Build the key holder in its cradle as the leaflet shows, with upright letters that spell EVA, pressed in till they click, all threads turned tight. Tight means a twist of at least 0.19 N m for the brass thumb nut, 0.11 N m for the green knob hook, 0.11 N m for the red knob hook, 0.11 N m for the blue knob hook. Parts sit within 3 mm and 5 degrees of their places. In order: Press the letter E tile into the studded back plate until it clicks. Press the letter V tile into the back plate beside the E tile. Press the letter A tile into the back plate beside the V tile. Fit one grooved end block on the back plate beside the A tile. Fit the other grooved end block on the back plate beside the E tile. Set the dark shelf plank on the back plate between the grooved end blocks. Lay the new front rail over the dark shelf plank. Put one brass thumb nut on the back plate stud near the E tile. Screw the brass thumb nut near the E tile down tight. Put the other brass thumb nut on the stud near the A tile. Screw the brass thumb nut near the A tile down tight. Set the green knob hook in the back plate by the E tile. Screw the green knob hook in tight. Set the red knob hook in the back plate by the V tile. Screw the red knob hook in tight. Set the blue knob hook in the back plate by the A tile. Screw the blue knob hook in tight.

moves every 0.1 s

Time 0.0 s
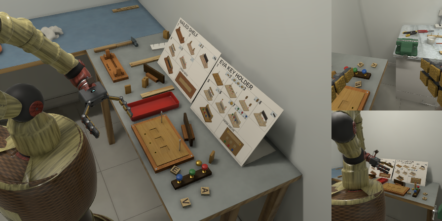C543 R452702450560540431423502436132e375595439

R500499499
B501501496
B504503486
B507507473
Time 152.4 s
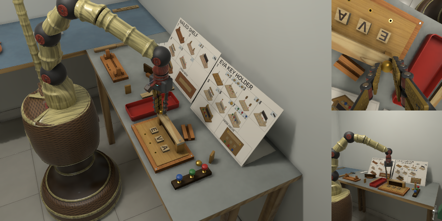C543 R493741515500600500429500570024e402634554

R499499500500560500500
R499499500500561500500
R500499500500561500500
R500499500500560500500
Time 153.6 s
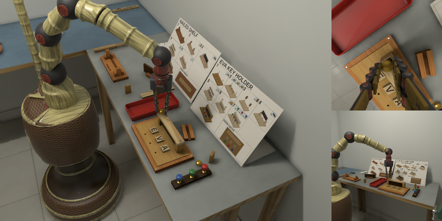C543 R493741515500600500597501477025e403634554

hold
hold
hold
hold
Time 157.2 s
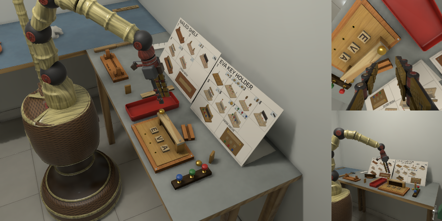C543 R495725518529595491521503598038e382626563

R500496505481452496500
R499497505480453496500
R499497505478454497500
R499497504477454497500
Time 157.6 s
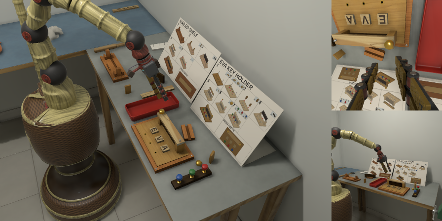C543 R495725520541590486457532584038e375625566

R500497504477457498500
R500497504477461498500
R499498504481470499500
R499498503487480499500
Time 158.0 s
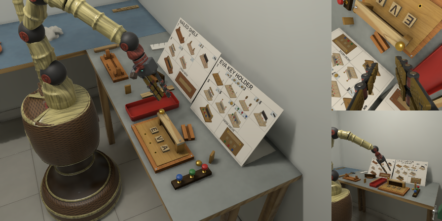C543 R495724522550585483425552540038e370625568

R499498502493490499500
hold
R499498501500499500500
hold
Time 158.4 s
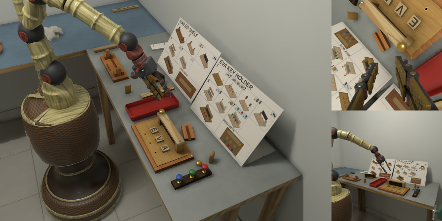C543 R495724522551584483423554534038e369625569

hold
hold
B499495500
B498486500
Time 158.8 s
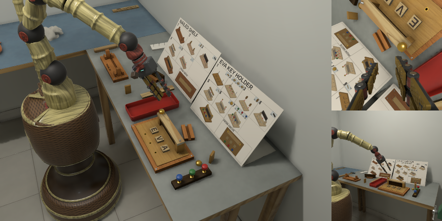C543 R496724522551584483423554533038e369625568

R499499498 B498476500
B497466500
B495458500
B494451500
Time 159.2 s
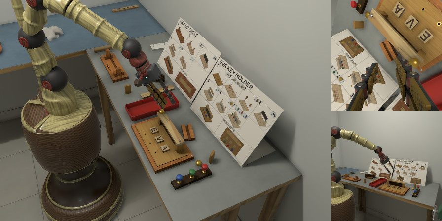C543 R500724507551584483423554534038e373626555

B494446500
B494442500
B494440500
B493440500
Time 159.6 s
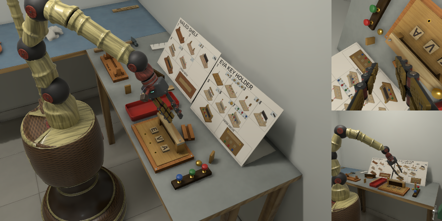C543 R508724483551584483423554534038e380625533

B493442500
B494446500
B495451500
B496458500
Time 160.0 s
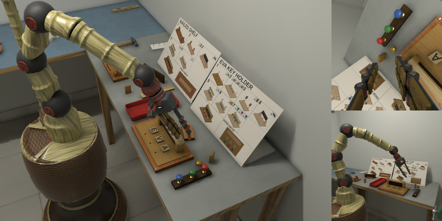C543 R514724462551584484423554534038e387625511

B496467500
B497477500
B499487500
hold
